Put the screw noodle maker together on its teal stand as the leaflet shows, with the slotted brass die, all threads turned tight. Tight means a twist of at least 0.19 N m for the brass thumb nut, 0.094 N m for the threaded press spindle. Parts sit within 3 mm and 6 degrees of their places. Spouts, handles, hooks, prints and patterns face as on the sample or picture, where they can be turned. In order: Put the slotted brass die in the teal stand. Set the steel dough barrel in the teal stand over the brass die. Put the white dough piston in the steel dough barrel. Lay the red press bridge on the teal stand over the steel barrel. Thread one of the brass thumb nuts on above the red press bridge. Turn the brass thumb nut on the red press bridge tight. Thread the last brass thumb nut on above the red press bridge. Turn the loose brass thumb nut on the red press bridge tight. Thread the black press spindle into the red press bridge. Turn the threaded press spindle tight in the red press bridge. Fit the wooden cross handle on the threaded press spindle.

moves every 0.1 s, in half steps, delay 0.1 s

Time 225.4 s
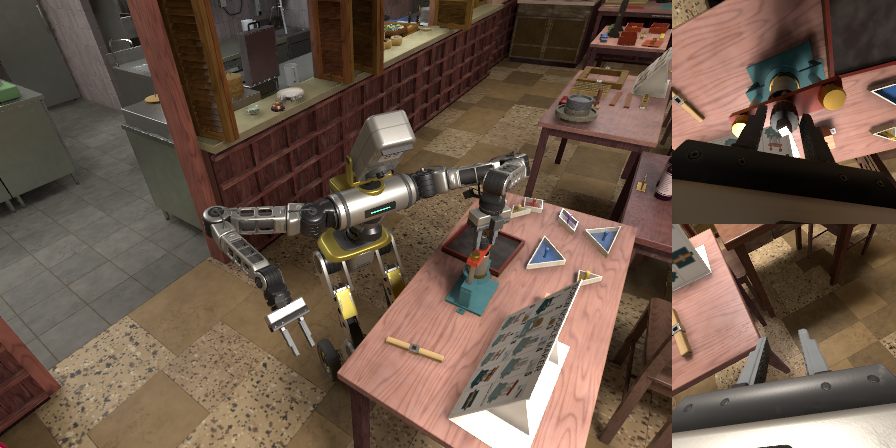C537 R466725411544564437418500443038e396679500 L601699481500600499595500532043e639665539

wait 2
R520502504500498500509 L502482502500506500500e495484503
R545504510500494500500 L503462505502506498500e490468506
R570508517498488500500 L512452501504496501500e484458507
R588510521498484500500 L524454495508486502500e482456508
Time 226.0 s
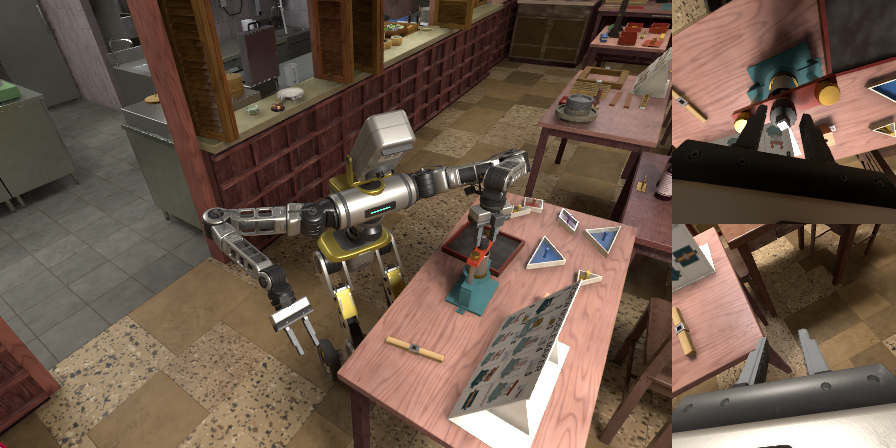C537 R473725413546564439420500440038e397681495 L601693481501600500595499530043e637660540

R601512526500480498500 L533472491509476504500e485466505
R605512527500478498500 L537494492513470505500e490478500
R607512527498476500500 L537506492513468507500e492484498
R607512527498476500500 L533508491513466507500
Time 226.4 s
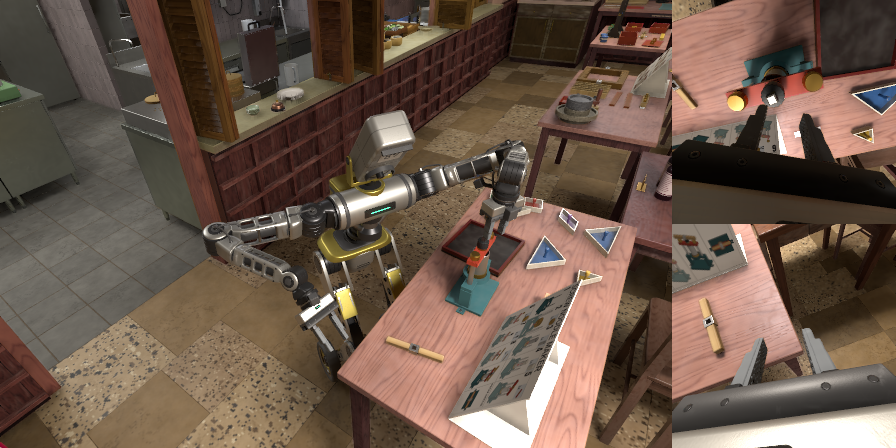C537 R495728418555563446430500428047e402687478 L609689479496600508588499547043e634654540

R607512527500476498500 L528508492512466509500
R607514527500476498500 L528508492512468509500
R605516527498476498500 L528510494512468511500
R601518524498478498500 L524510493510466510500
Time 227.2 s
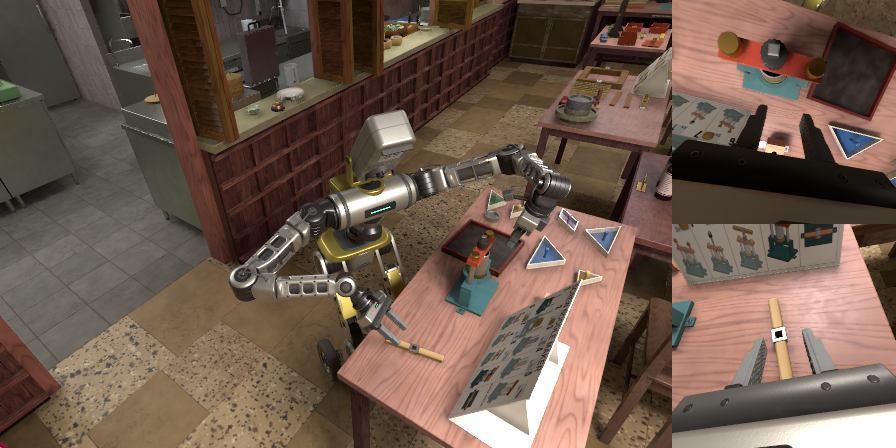C537 R537736428570562464455500411047e428701449 L620693476473595518554499584043e635658536

R517518498 L521510490507466514500
L523512491505466513500
L521512490505468515500e503506503
L521512490505468515500e505510503
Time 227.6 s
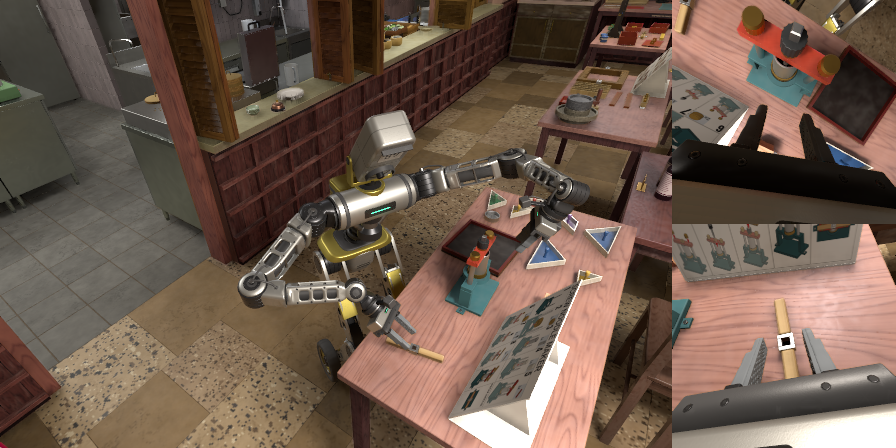C537 R541740428570562465455500410047e430703448 L625695474459590514531499595043e636661536

L521510488503466515500e507512506
L521512488501466515500e509516508
L521512488501468515500
L523512489501468515500
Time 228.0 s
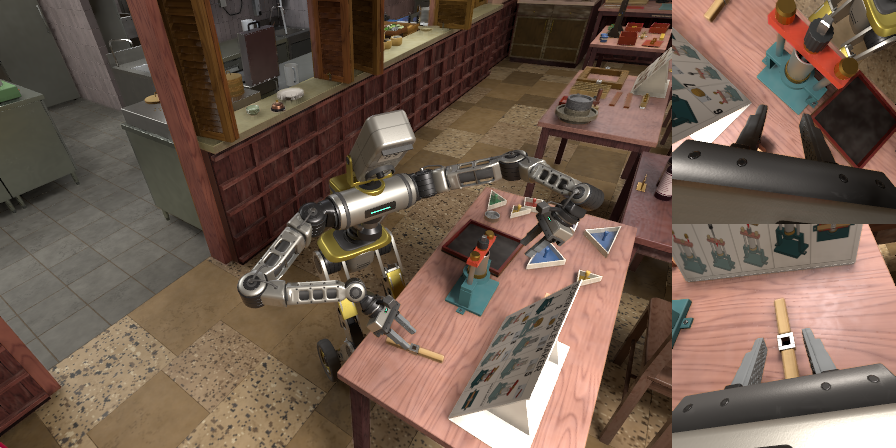C537 R541740428570562465455500410047e430703448 L629698471447585504506499600043e638664537

L523512487499466514500
L523514487497466516500
L526514485497468516500
L528516486497468516500
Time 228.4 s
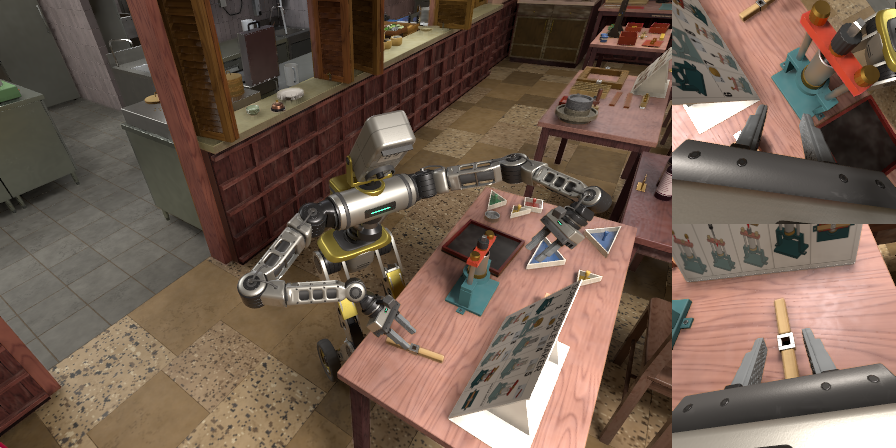C537 R540740428570562465456500410047e430703448 L635700468438578488481499598043e640668540

L528516484495468515500
L530516484493468513500
L528516484494470511500
L527516487496474511500
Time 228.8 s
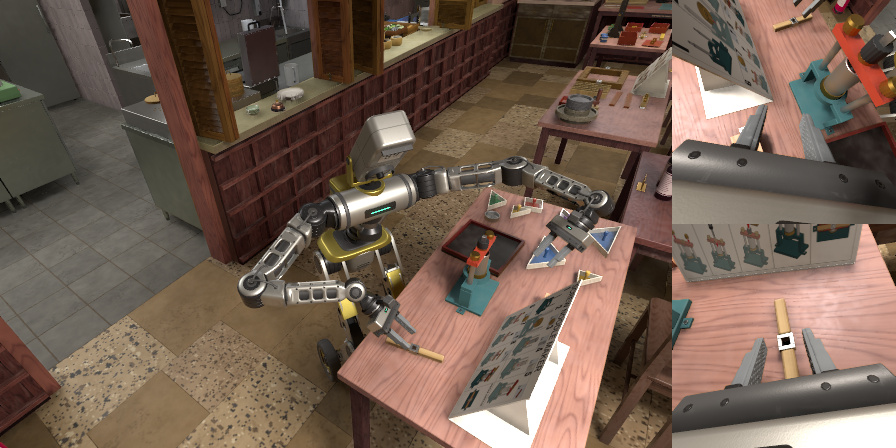C537 R540740428570562465456500410047e430703448 L641704465435570470458500591043e642673545

L523512489496480509500
L518510492497484505500
L511504496
L504502499498498502500
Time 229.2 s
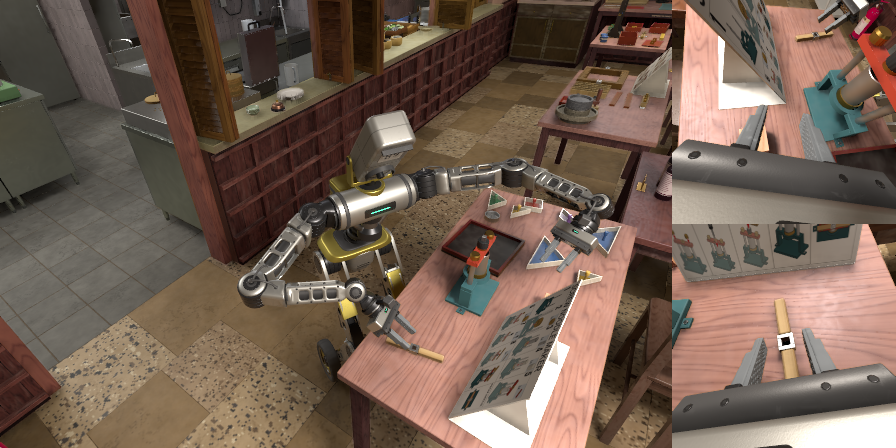C537 R540740428570562465455500410047e430703448 L646706463436565459445499584043e643675546

hold
hold
R504512499
R511524496
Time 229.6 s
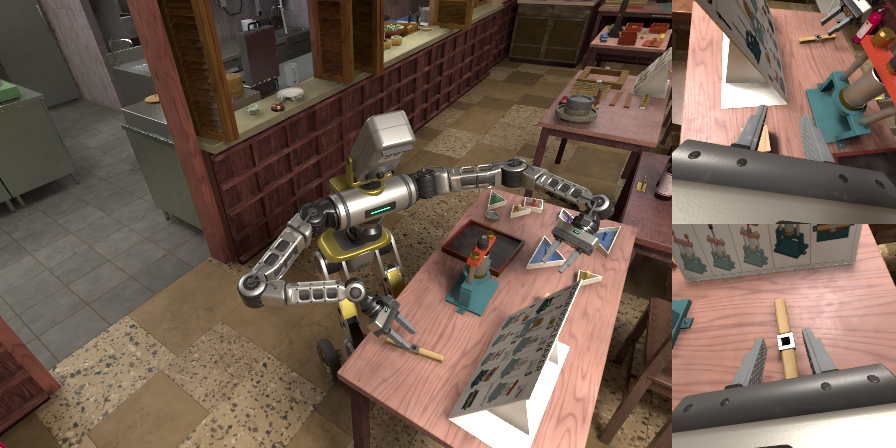C537 R541740427570562465455500410047e430704448 L646707463436565458445500584043e643675547

R516532493
R516534493
R513530495
R509522496
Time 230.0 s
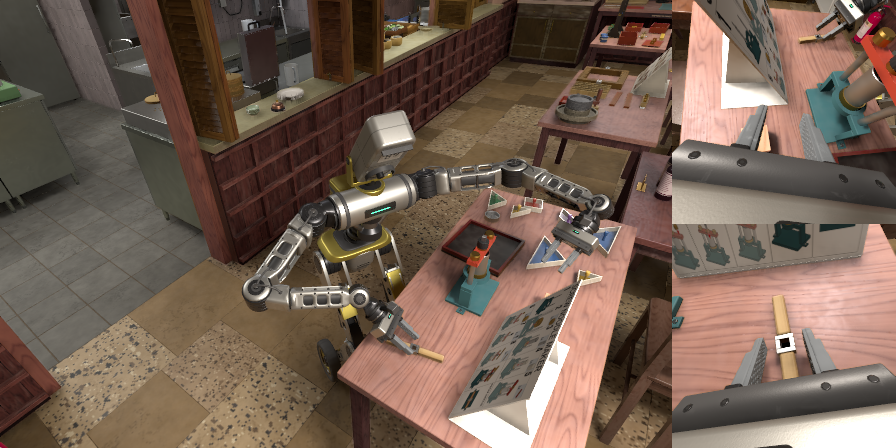C537 R544747426570562465456500410047e434708447 L646707463436565458445500584043e643675547

R505510497
hold
hold
R500500500500500500460
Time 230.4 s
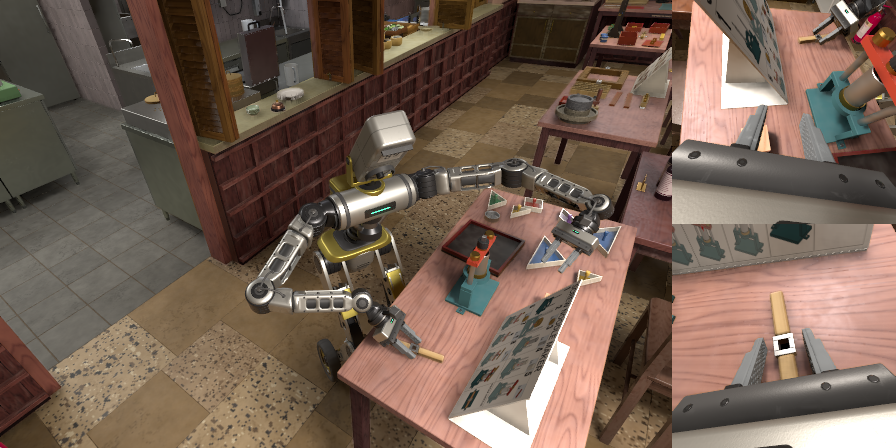C537 R545749426570562465455500410047e434709447 L646707463436565458445500584043e643675547

R500500500500500500460
R500500500500500500468
hold
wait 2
R500480500
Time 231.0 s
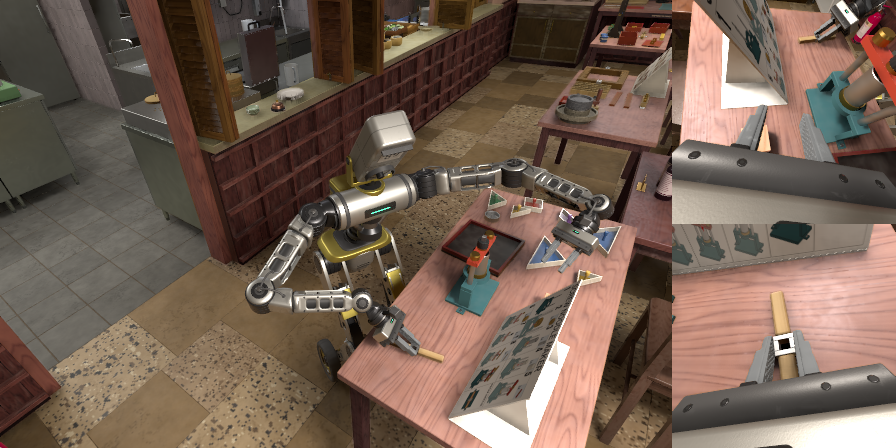C537 R545749426570562465455500410025e434709447 L646707463436565458445500584043e643675547

R503458503500498500500
R518438510500490500500e509466486
R535426520500482500500e521458478
R549422531500472500500
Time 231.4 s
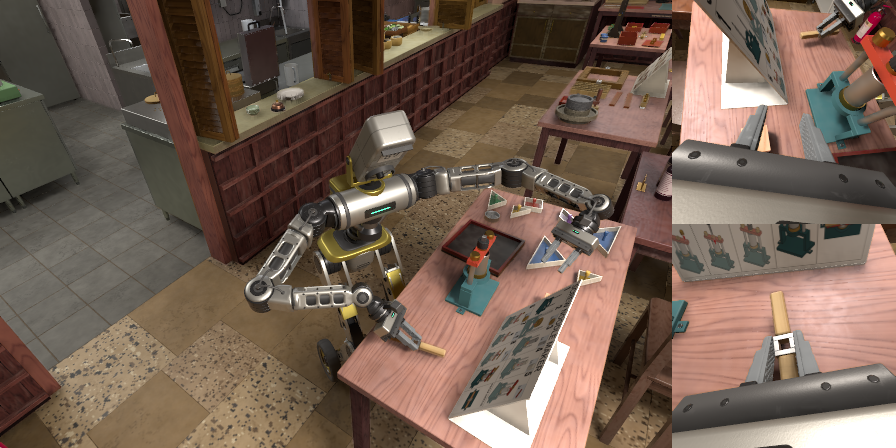C537 R547739427572562469460500408025e437702444 L646706462436565458445500584043e643675547

R558426537500466500500
R558432535500464500500
R556436535500464500500
R552438534500464498500
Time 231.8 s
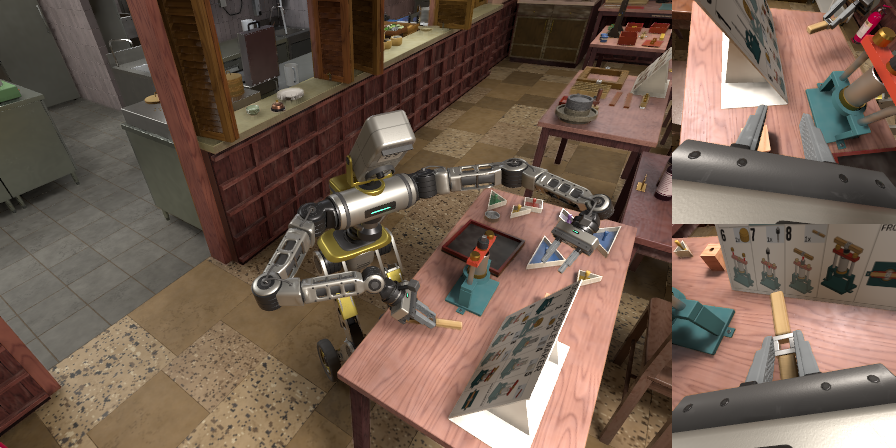C537 R559723435577562488484500401025e447695439 L646707463436565458445500584043e643675547

R548442533500464500500
R546444532500466500500
R546444532500466500500
R546444532500464498500
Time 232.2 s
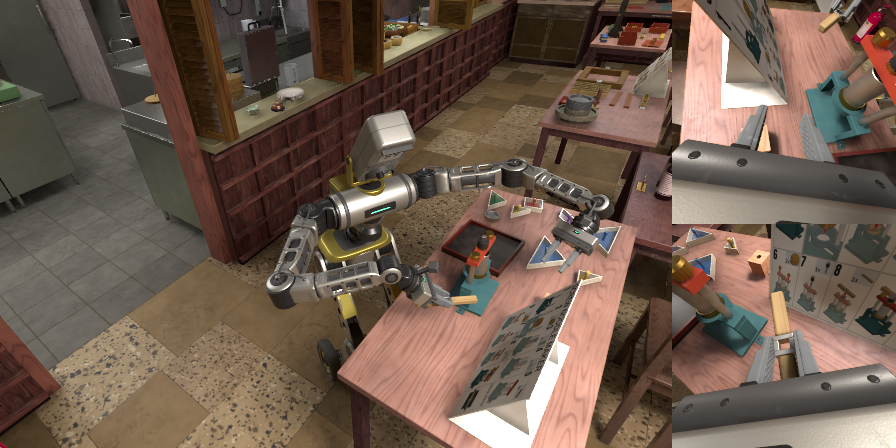C537 R570710442578562509511500401025e459691436 L646707463436565458445500584043e643675547

R544446532500464498500
R543448530500464500500
R542446532500464500500
R542444532500464498500
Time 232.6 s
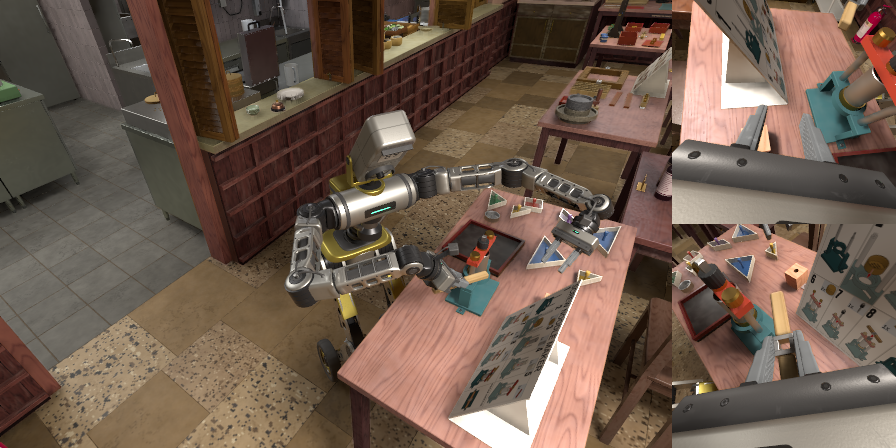C537 R580698449572562530538500407025e474688435 L646707463436565458445500584043e643675547

R542446532498466498500
R543446536498466500500
R544448542500464500500
R544452550500464500500
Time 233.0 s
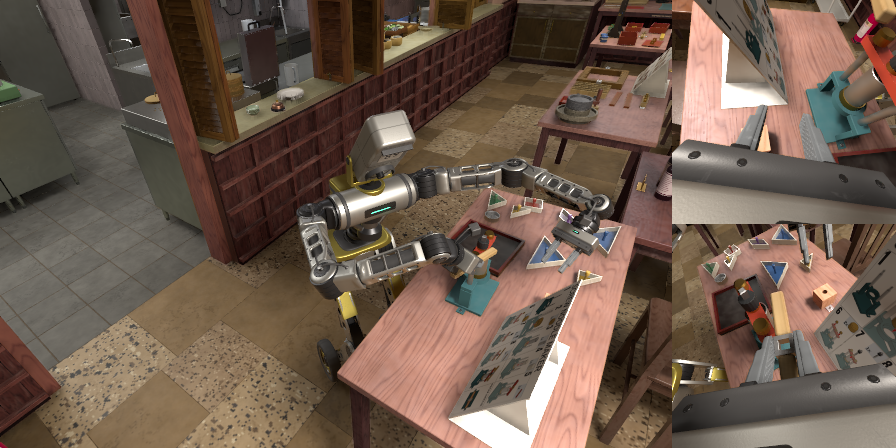C537 R589686457562562548561500421025e493681439 L646707463436565458445500584043e643675547

R543460558500466500500
R537472574500466500500
R531488582500468500500
R524508577500472500500
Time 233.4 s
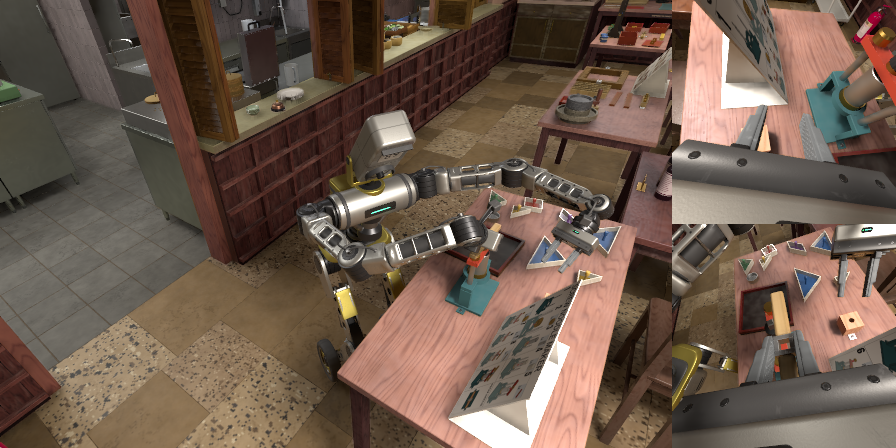C537 R598679471546562563580500441025e510676448 L646707463436565458445500584043e643675547

R515522563500478498500
R508530539500488498500
R504530517500496500500
R501518504
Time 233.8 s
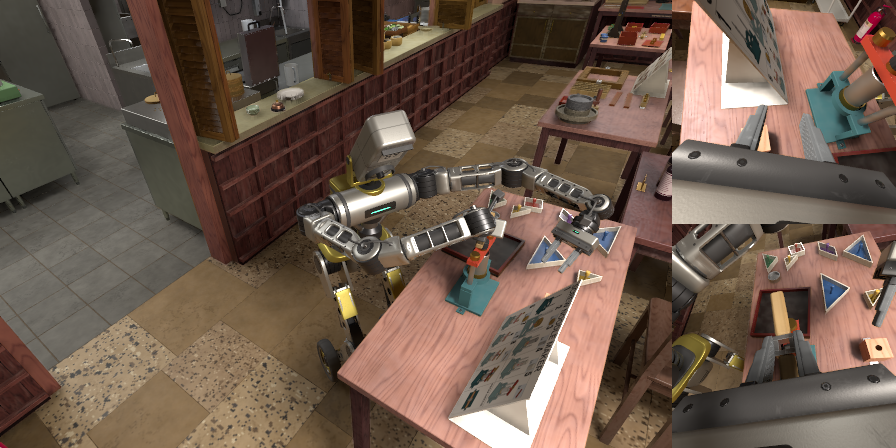C537 R601684483538562569588500452025e514679451 L646707463436565458445500584043e643675547

hold
hold
hold
R500502498
R502506498
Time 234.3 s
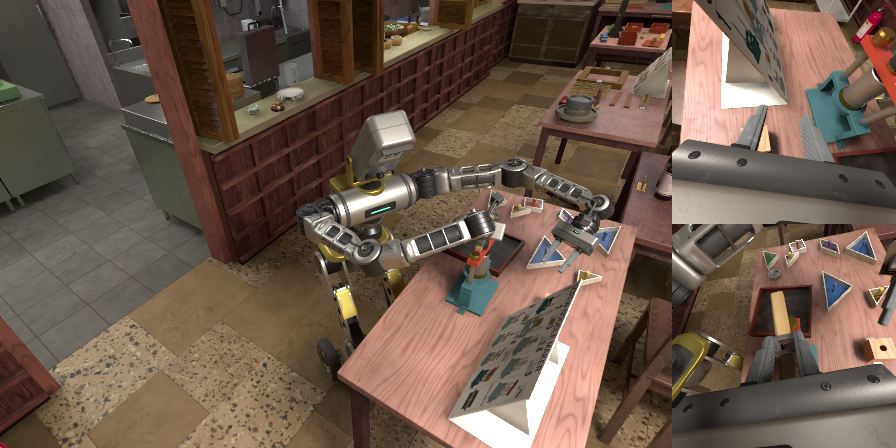C537 R601685483538562569588500452025e514679451 L646707463436565458445500584043e643675547

R502508498
R500508500
R500510500
R500510500
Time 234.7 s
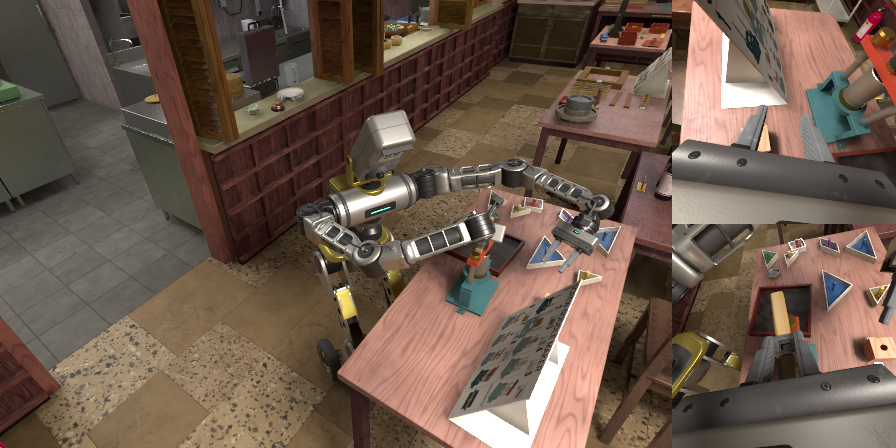C537 R601687483538562569588500452025e514681451 L646707463436565458445500584043e643675547

R500510500
R500512500
R500514500
R500514500
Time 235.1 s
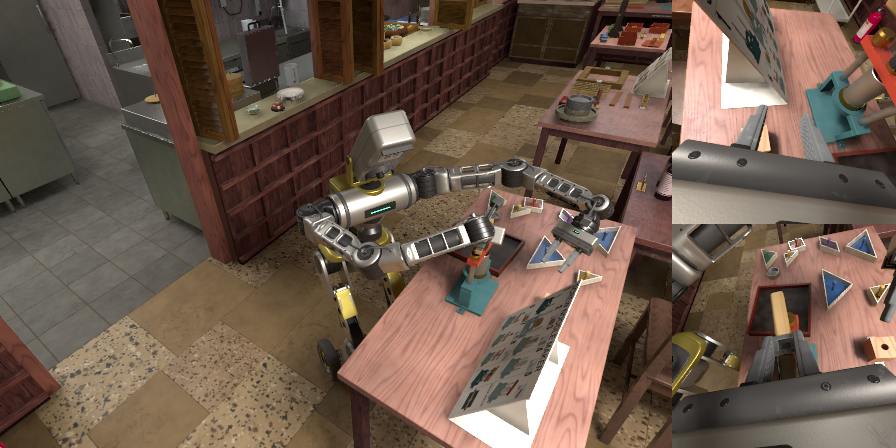C537 R602689483538562569588500452025e514682450 L646707463436565458445500584043e643675547

hold
hold
hold
R500510500500502502500
R500514500500504502500
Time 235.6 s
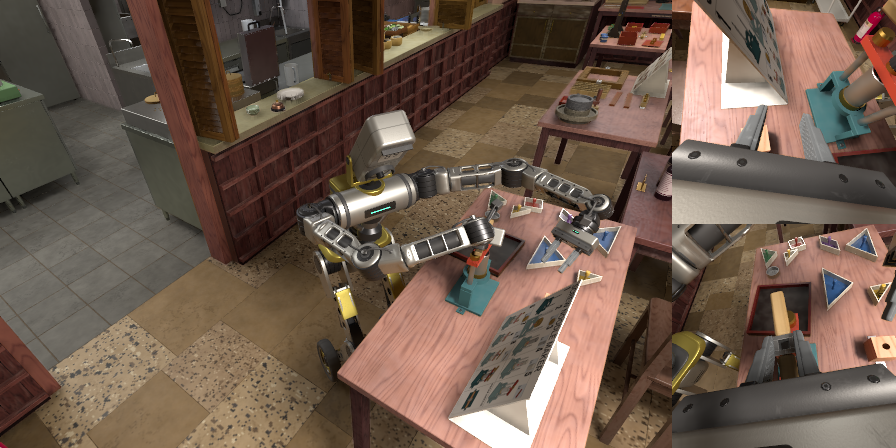C537 R602690483538562569587500451025e513683450 L646707463436565458445500584043e643675547

R498516500500506502500
R498516500500506500500
R500516500500504502500
R500520500
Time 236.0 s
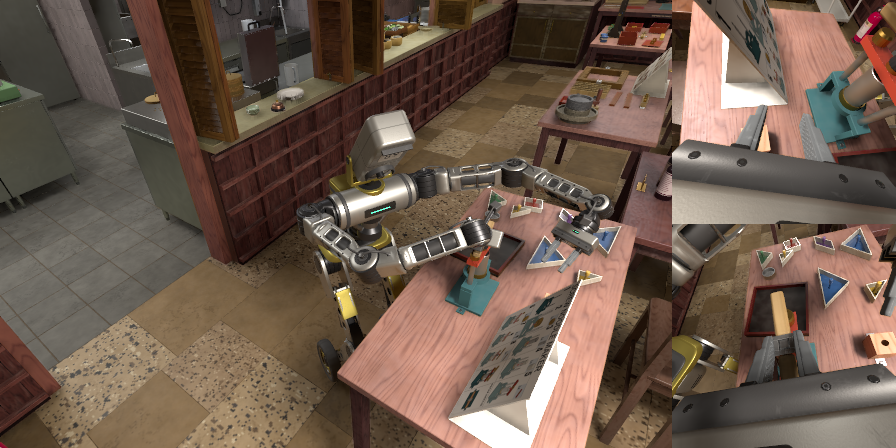C537 R602691483541561568585500448025e512684448 L646706463436565458445500584043e643675547

R500520500498502502500
hold
hold
R500518500
R500514500499500504510
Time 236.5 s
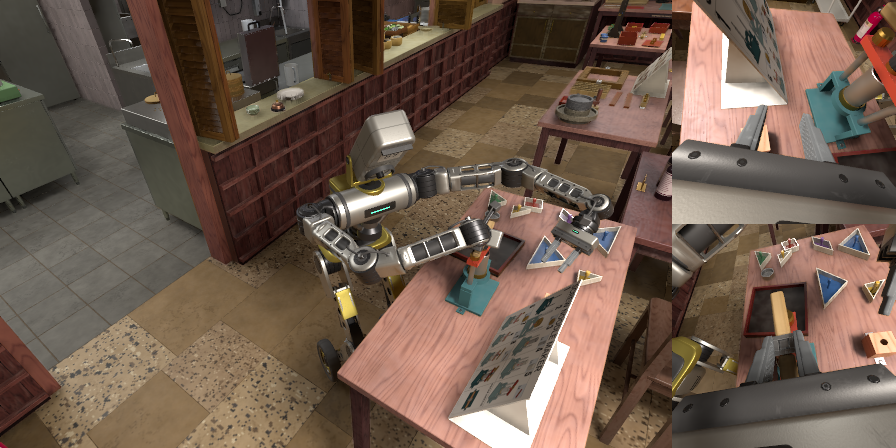C537 R602691483542561567585499447025e511684448 L646707463436565458445500584043e643675547

hold
hold
hold
hold
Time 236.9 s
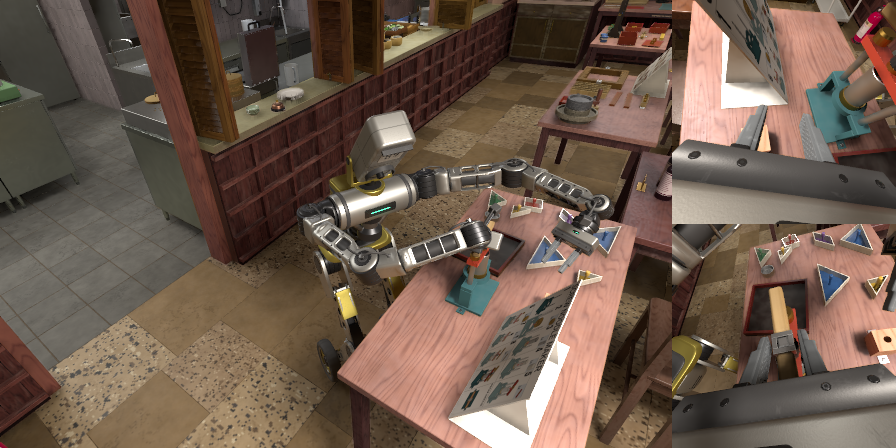C537 R601693483541562567585501447035e512685448 L646707463436565458445500584043e643675547

hold
R495484495
R491466486
R483448474
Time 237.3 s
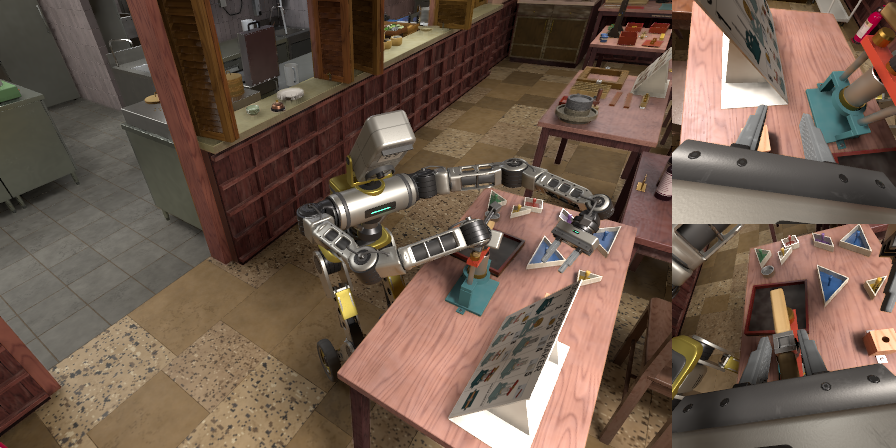C537 R601689481541562567585500447035e511682448 L646706463436565458445500584043e643675547

R477438464
R469436452
R467442446
R470450449
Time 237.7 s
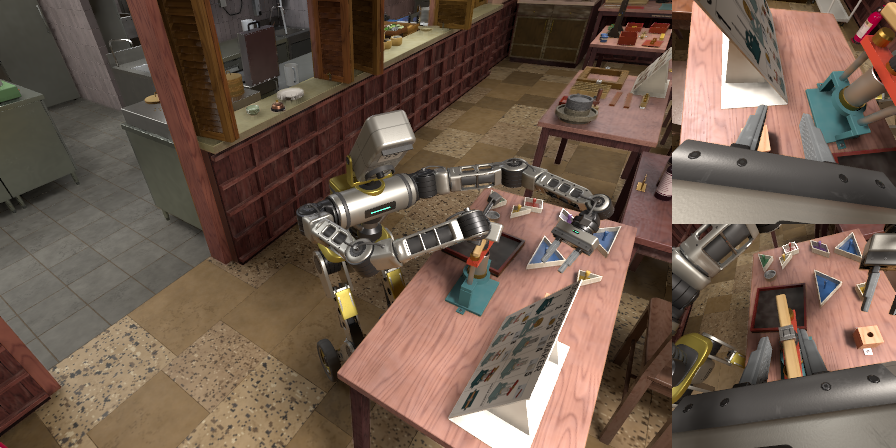C537 R594676471541562567585500447035e509675448 L646707463436565458445500584043e643675547

R474460460
R480470469
R485480476
R492490488
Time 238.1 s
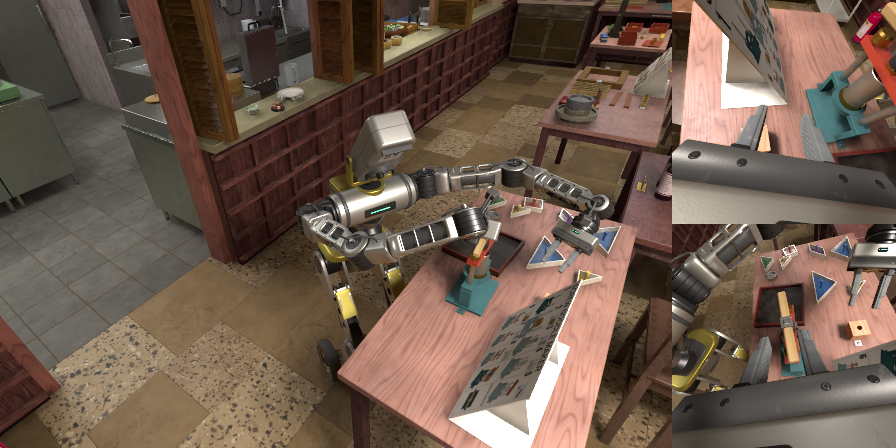C537 R590669464541562567585500447035e508670448 L646707463436565458445500584043e643675547

hold
hold
hold
hold
